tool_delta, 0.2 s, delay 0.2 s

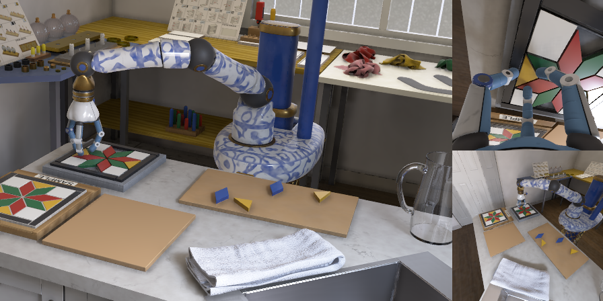R -365 745 1861, -1 100 -1, 84 0 -55, 34, tips 0 -26 147, 22 12 147, -21 12 147. Base. Camera 789, 3 36 93, 100 -7 0

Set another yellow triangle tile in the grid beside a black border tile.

R500500496500500500503t500499500i502501500m498501500 B500500500
